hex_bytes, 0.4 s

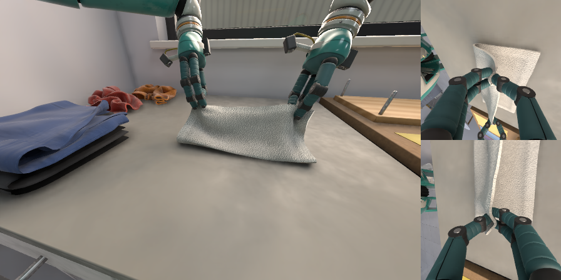R 183 102 279, -35 88 -32, 17 40 90, 0, tips 0 -5 145, 12 4 147, -12 4 148. L -26 98 335, 14 88 -46, 30 41 86, 0, tips 0 7 145, 12 -5 146, -12 -7 147. Base. Head 14 32. Camera 978, 0 52 85, 100 0 0

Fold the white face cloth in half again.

7F381280F8267F780CFFF800800800800800800800800800807819812813806800FFF800800800800800800800800800800800800800800
